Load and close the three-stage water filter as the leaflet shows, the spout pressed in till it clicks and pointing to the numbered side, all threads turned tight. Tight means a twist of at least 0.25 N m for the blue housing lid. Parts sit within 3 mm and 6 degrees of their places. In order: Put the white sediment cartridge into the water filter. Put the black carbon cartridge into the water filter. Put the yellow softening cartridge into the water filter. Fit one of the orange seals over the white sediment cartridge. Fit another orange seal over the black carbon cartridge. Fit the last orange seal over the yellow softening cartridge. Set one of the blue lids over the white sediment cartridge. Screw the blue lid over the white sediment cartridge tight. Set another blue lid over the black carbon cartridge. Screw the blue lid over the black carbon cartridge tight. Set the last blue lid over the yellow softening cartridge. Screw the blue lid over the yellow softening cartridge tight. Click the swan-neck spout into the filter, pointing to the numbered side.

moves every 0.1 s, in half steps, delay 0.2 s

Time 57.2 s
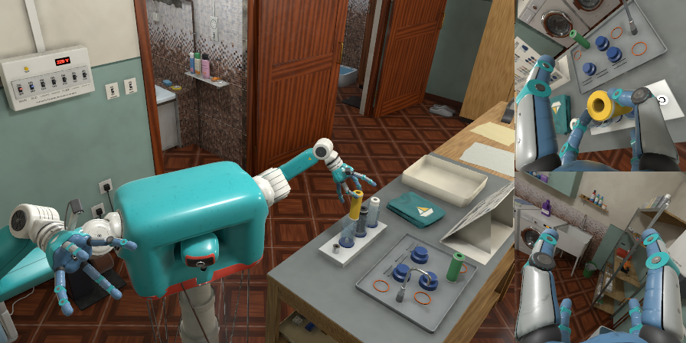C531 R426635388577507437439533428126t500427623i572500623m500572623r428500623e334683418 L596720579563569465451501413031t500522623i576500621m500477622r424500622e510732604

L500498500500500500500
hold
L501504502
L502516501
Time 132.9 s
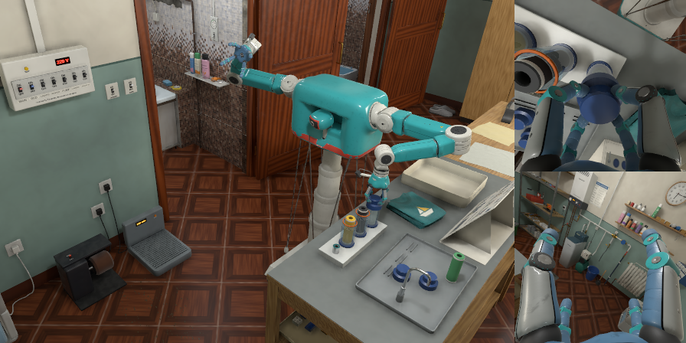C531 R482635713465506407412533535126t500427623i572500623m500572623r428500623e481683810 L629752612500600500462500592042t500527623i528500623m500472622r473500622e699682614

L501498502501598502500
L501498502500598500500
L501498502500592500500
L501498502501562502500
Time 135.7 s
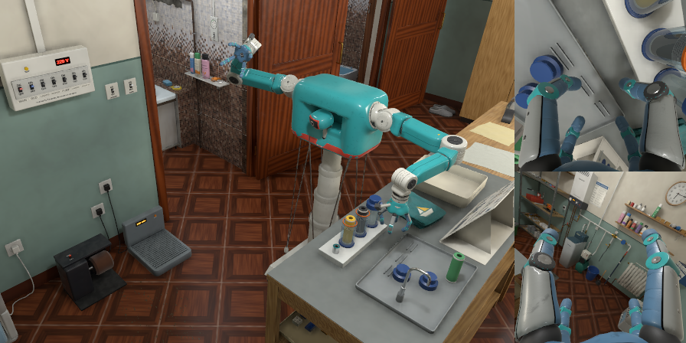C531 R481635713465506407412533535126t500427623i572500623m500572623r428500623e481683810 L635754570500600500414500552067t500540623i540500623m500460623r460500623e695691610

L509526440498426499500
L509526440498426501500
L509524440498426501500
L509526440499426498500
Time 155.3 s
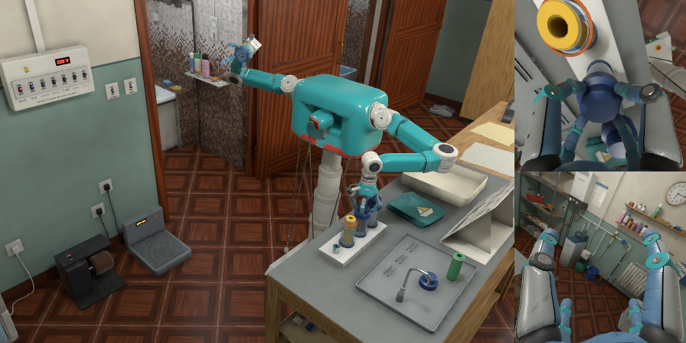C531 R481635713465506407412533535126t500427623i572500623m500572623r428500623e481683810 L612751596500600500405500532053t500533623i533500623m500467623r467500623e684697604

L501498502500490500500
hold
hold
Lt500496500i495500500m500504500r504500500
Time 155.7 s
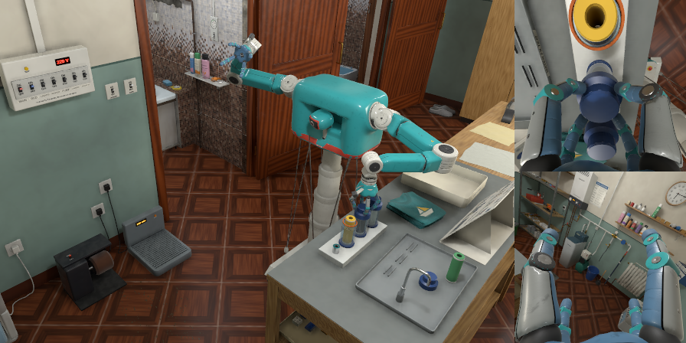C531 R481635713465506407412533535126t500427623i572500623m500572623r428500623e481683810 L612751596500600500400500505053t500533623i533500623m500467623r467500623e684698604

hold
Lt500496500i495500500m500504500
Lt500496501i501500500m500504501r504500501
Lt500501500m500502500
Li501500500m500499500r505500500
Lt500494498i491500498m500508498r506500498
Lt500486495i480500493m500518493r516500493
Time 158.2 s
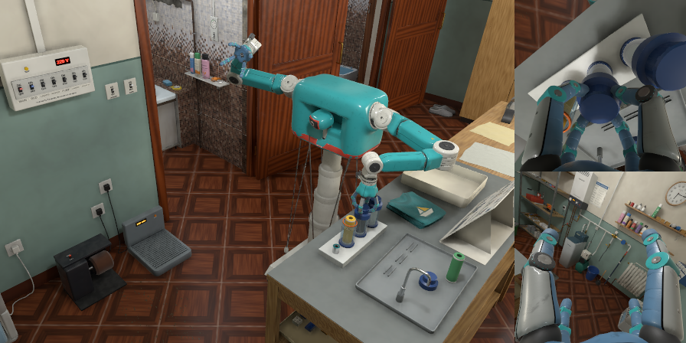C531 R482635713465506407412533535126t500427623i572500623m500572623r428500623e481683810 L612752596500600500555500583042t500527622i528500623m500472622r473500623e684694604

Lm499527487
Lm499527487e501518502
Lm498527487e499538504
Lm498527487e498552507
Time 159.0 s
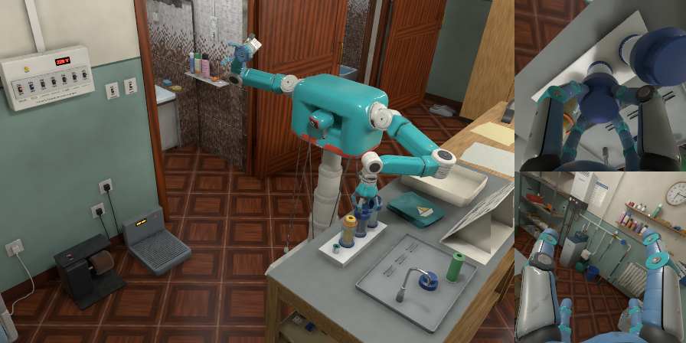C531 R482635713465506407412533535126t500427623i572500623m500572623r428500623e481683810 L612752596500600500561500579042t500527623i528500623m500472623r473500623e684705606

Lm498527487
Lm498527487
Lm497527487
Lm497527487
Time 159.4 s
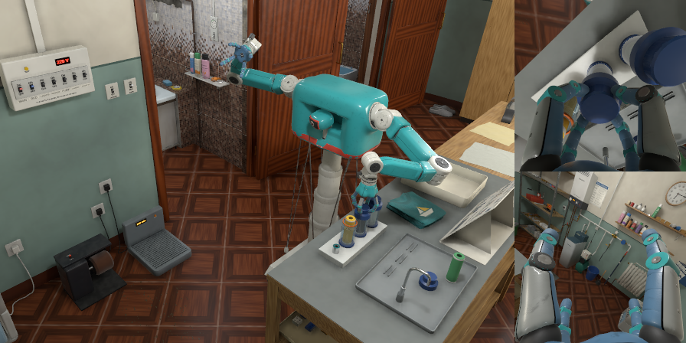C531 R482635713465506407412533535126t500427623i572500623m500572623r428500623e481683810 L612752596500600500561500579042t500527623i528500623m500472623r473500623e682713607

Lt500482492i476499489m498525489r524499489
Lt500492497i488500496m499512496r511500496
L499492502t500501500i500500501m500500501r500500501e503486497
L501480502t500502500i502500500m500499500r499500500e506468492
L501464502t500503500i503500500m500498500r498500500e505454488
L514450496500500500500t500503500i503500499m500497499r498500499e516438492
L532446489502488499500t500509500i509500500m500491499r491500499e532434502
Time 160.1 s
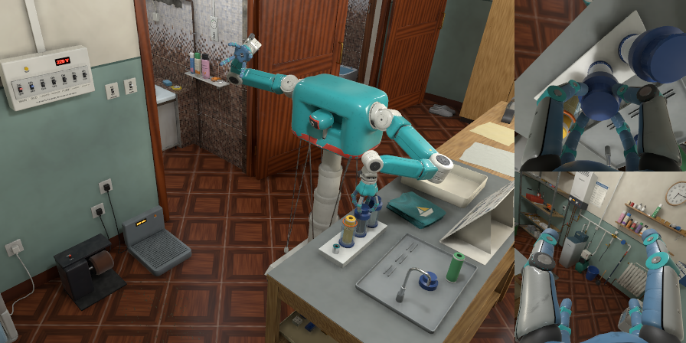C531 R481635713465506407412533535126t500427623i572500623m500572623r428500623e481683810 L612750596500600500563500578047t500530623i530500624m500470624r470500624e683710607

L559466480502478499500t500509500i510500500m500490500r490500500e555440521
L584498474500472500500t500507500e577448542
L596514471500468500500e575456550
L595516469500468500500r498500500e567468550
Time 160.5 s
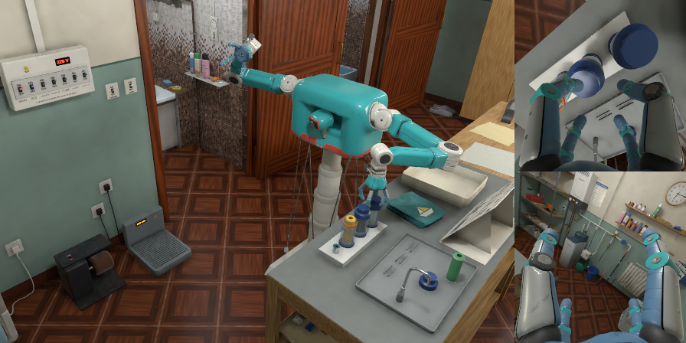C531 R481635713465506407412533535126t500427623i572500623m500572623r428500623e481683810 L621741593500600500554500584064t500539623i538500623m500462623r462500623e689697607

L584516472500472500500e554494546
L569514478499478498500t500501500r499500500
L546508486499486498500
L520504497499494498500
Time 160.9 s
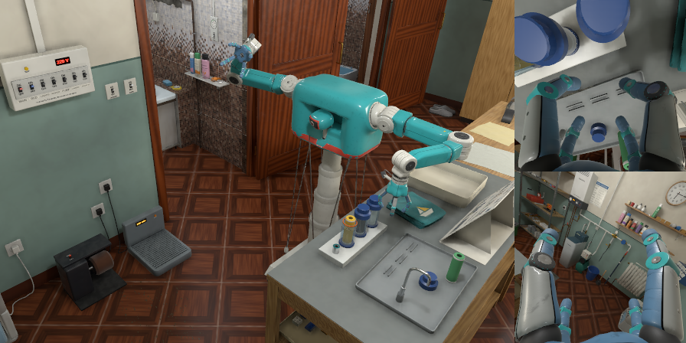C531 R481635713465506407412533535126t500427623i572500623m500572623r428500623e481683810 L640745586499600500535500594068t500540623i541500623m500459623r460500623e704691618

hold
hold
hold
hold
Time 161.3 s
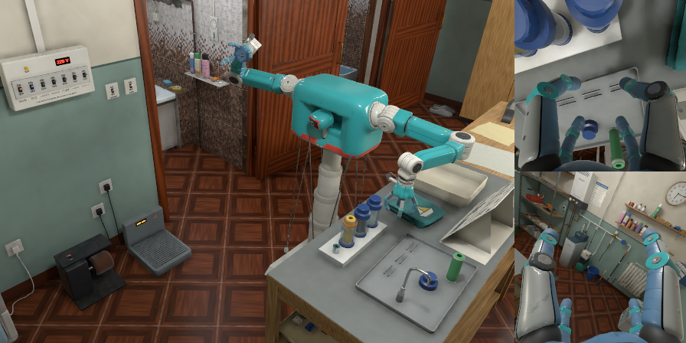C531 R481635713465506407412533535126t500427623i572500623m500572623r428500623e481683810 L644746585500600500531500595068t500541623i541500623m500459623r459500623e707693621

B502500500
B511500500
B525500500
B538500500
B548500500
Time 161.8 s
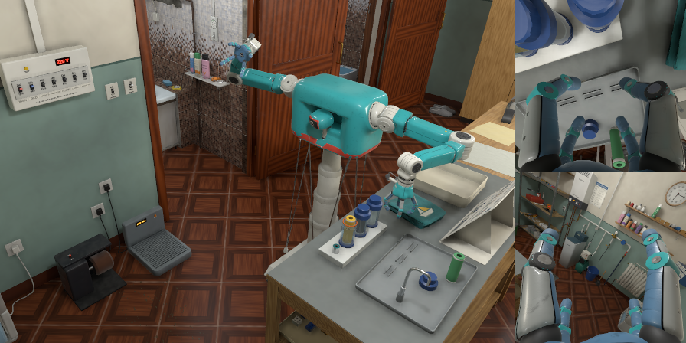C531 R481634712465506407412533535126t500427623i572500623m500572623r428500623e479683808 L643746584500600500531500595068t500541623i541500623m500459623r459500623e706692620

B553500500
B553500500
B548500500
B538500500
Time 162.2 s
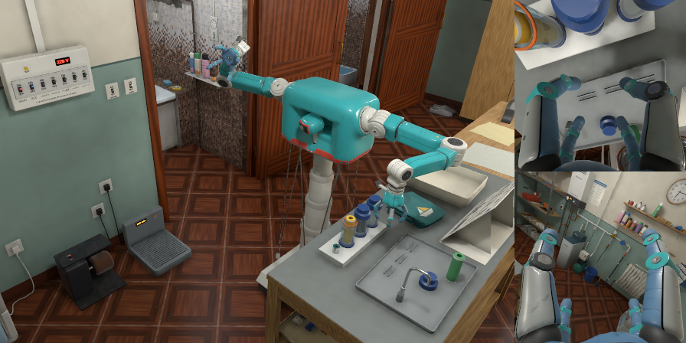C531 R465635698465507407412533535126t500427623i572500623m500572623r428500623e465683795 L628746570500600500531500595068t500541623i541500623m500459623r459500623e691692606

B524500500
hold
hold
hold
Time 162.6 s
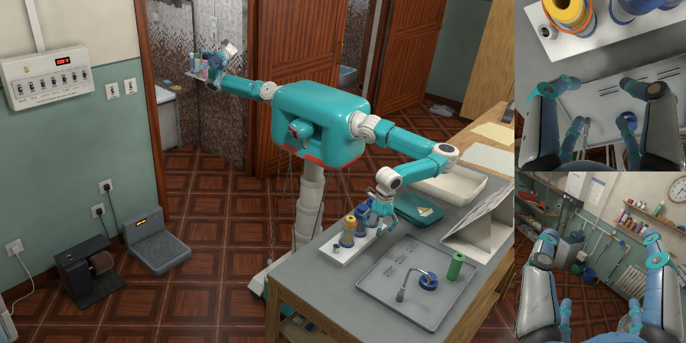C531 R453635686465507407412533535126t500427623i572500623m500572623r428500623e453683784 L616746559500600500531500595069t500541623i541500623m500459623r459500623e680692595

hold
hold
hold
hold
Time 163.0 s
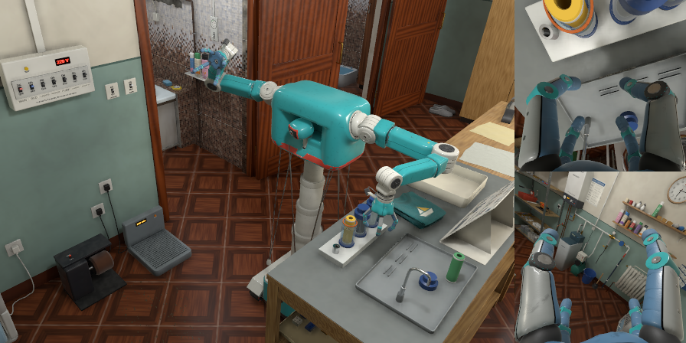C531 R453635686465506407412533535126t500427623i572500623m500572623r428500623e453683783 L616746559500600500531500595069t500541623i541500623m500459623r459500623e679692595

hold
hold
hold
L514498492500472500500
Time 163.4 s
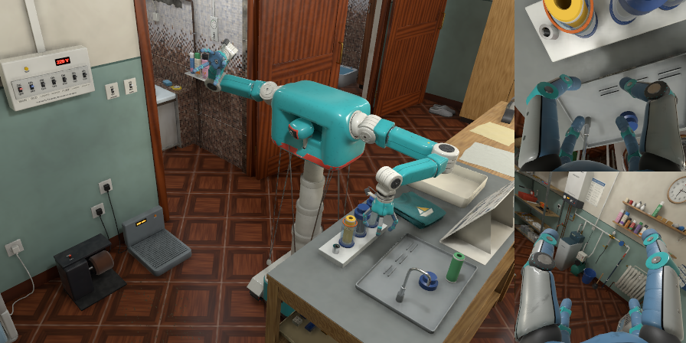C531 R454635687465506407412533535126t500427623i572500623m500572623r428500623e453683783 L616746559500600500531500595069t500541623i541500623m500459623r459500623e679692595

L526500483500444500500
L534508479500432500500
L535514476500428500500
L535518476500426500500
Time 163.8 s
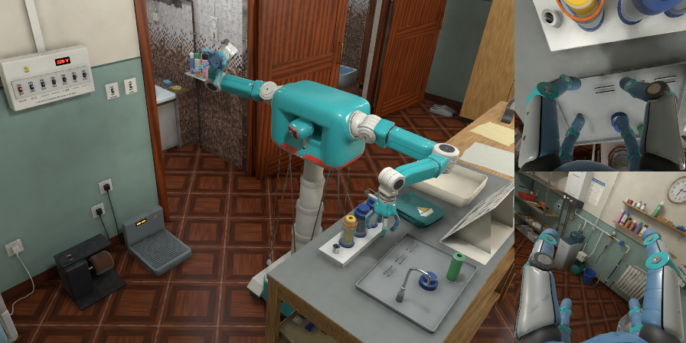C531 R454635687465506407412533535126t500427623i572500623m500572623r428500623e453683783 L618746558500600500517500599069t500541623i541500623m500459623r459500623e680693596

L535520476499426498500
L538520478499428498500
L538520478500428500500
L537520476500426500500
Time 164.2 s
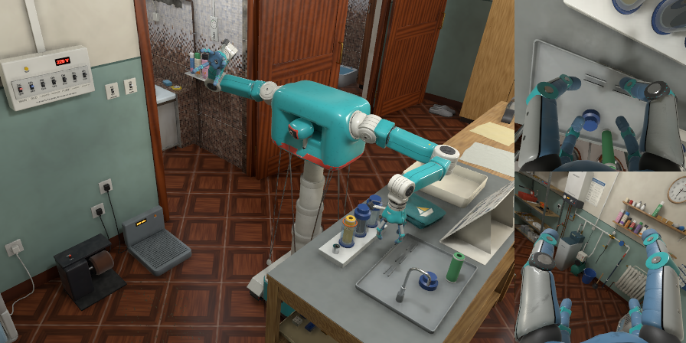C531 R454635686465506407412533535126t500427623i572500623m500572623r428500623e453683783 L627750552500600500456500590069t500541623i541500623m500459623r459500623e682696599

L535520476500426500500
L535518476499428498500
L535518476499428498500e499522504
L535520476500426500500
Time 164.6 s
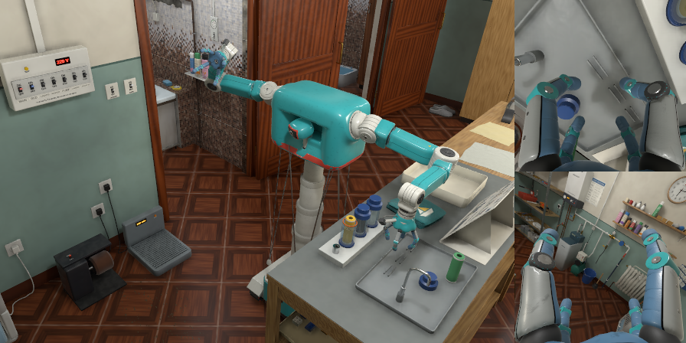C531 R454635686465506407412533535126t500427623i572500623m500572623r428500623e453683783 L634755547500600500419500559069t500541623i541500623m500459623r459500623e683700600

L535520476500426500500
L535520476499426498500
L535518476499428498500
L535520476499428498500
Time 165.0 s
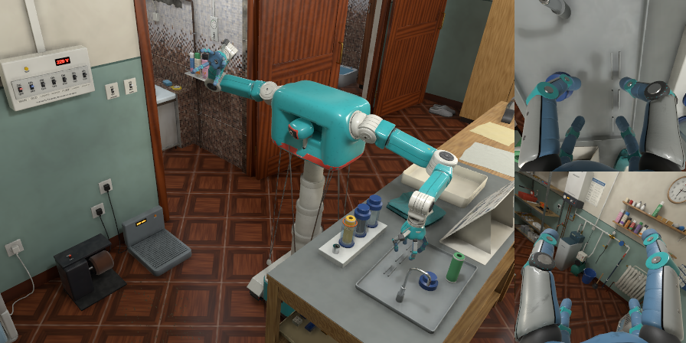C531 R454635686465506407412533535126t500427623i572500623m500572623r428500623e453683783 L643760541500600501400500500069t500541623i541500623m500459623r459500623e683704601

L535520476498426499500e494522502
L535518476498426501500e492526500
L538520478500428500500
L535520476499428498500
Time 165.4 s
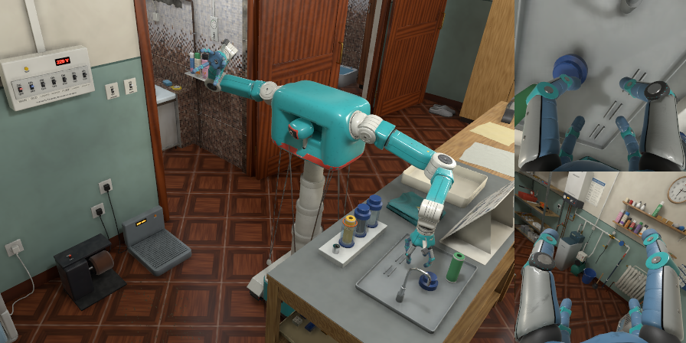C531 R454635686465506407412533535126t500427623i572500623m500572623r428500623e453683783 L649764536500600500412500453069t500541623i541500623m500459623r459500623e682707601

L535520476499426498500
L535518476500428500500
L534516479500432500500
L521510486499458498500
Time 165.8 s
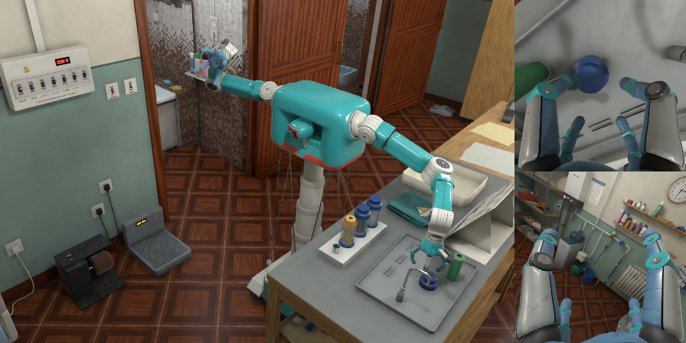C531 R454635686465506407412533535126t500427623i572500623m500572623r428500623e453683783 L658769530500600500456500410069t500541623i541500623m500459623r459500623e679711600

L505502497499486498500
hold
hold
L501516502t500496500i496500500m500504500r504500500
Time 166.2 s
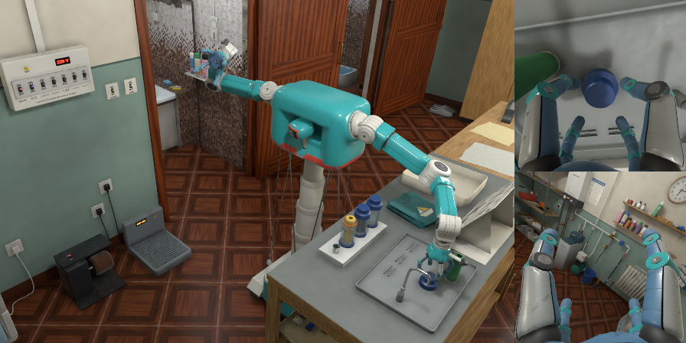C531 R454635686465506407412533535126t500427623i572500623m500572623r428500623e453683783 L663772527500600500488500401069t500541623i541500623m500459623r459500623e677713598

L499534504t500495500i495500500m500505500r505500500
L497538505m500505500r505500500e491528504
L499532502t500495500i495500500m500505500r505500500
L500518500t500495500i495500500m500505500r505500500
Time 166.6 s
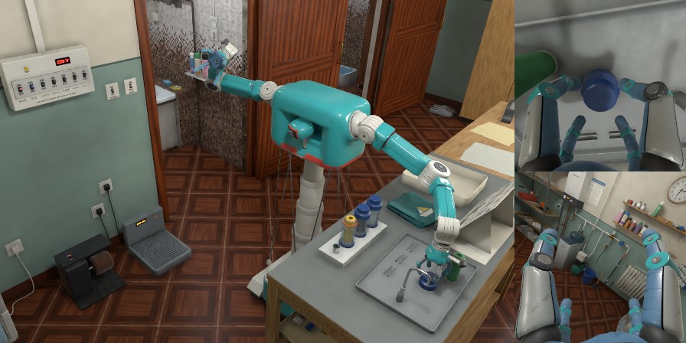C531 R454635686465506407412533535126t500427623i572500623m500572623r428500623e453683783 L663776528500600500488500401063t500538623i538500623m500462623r462500623e677715599

Li495500500m500505500r505500500
L500498500t500496500i495500500m500505500r505500500
Lt500496500i495500500m500505500r505500500
Lt500496500i495500500m500505500r505500500
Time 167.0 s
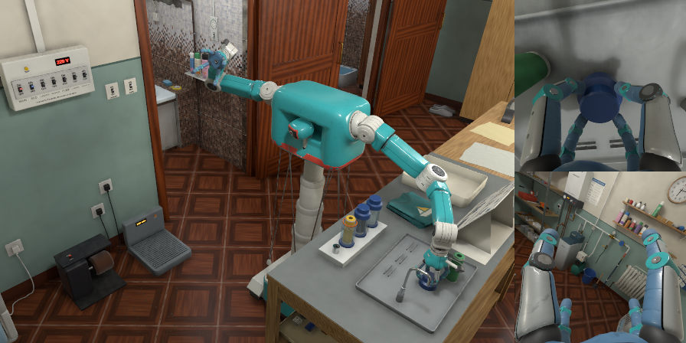C531 R454635686465506407412533535126t500427623i572500623m500572623r428500623e453683783 L662781528500600500487500401053t500533623i534500623m500467623r467500623e675718599

Lt500496500i495500500m500502500r505500500
Lt500496499i494500498m500507498r507500498
L501498502501500502500t500489496i483500493m500518493r517500493
L497488505501502502500t500482492i474500487m500527487r526500487
L490470509t500481492i473500487m500528487r527500487
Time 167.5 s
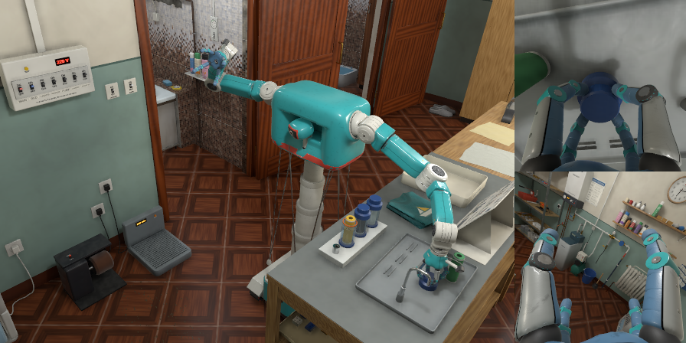C531 R454635686465506407412533535126t500427623i572500623m500572623r428500623e453683783 L662781528500600500487500401045t500529623i529500623m500471623r471500624e675718599

L477456521498506501500t500482492m500527487
L456452537500510500500
L439450549500510500500
L431448553500510500500
